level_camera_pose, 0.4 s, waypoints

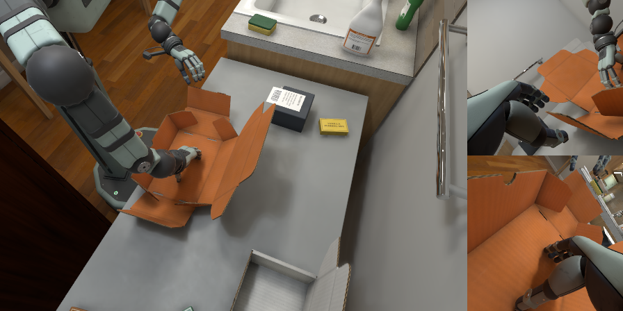R -144 758 441, 1 100 0, 38 0 92, 79, tips 13 -7 104, 18 85 105, 3 85 105, -11 85 102. L -133 647 705, 36 73 -58, -55 67 50, 52, tips 12 -7 105, 18 -72 106, 3 -72 106, -11 -72 103. Base. Camera 773, 0 84 54, 100 0 0
R464689360501600500538500592079t500500500i500500500m500500500r500500500 L467662426536573442445567550052t500500500i500500500m500500500r500500500 B500500500

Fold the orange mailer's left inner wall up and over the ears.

R463692359497600496539505592077m501496503 L468675432543570442439569538061t500505500i500495500m500495500r500495500
